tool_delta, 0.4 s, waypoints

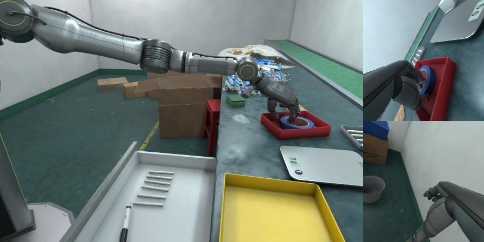R -557 335 -93, 0 100 0, 57 0 -82, 114, tips 18 -13 147, 25 124 148, 5 125 149, -15 125 145, -33 123 122. L 379 367 803, 28 93 24, -86 13 50, 11, tips 17 -40 148, 28 -70 149, 7 -69 149, -12 -51 67, -26 -50 60. Camera 1143, -1 41 91, 100 1 0

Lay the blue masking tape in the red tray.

R500500500500500500500 L500500502500500500502t500501500i500499500m500499500r500500500l500500500
